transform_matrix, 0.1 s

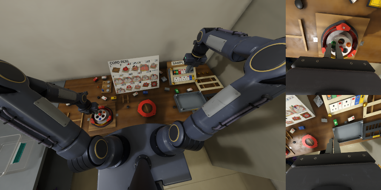R 439 -381 1117, 0 0 -100, -17 -98 0, 3. L 341 309 893, 0 0 -100, 0 -100 0, 12. Base. Camera 38 -11 1587, 49 -8 -87, -16 -99 0
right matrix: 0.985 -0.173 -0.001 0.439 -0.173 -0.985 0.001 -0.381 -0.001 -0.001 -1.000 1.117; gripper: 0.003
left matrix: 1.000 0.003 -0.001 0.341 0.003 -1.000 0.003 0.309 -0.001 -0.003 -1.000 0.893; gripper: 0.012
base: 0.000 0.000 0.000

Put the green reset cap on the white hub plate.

right matrix: 0.985 -0.173 -0.001 0.439 -0.173 -0.985 0.002 -0.381 -0.001 -0.001 -1.000 1.117; gripper: 0.007
left matrix: 1.000 0.002 -0.001 0.341 0.002 -1.000 0.003 0.309 -0.001 -0.003 -1.000 0.890; gripper: 0.007
